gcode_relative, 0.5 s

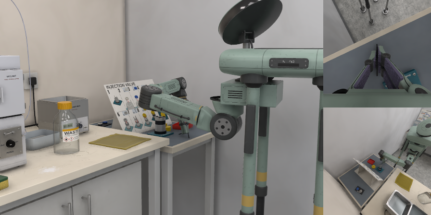R 523 -344 36, -26 20 -95, 61 79 0, 3. Base. Camera -141 1464 477, 40 -90 -16, -91 -40 0

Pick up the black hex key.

G91 G1 X8.7 Y-1.6 Z45.5 A-11.5 B-15.0 C10.6 S0.0
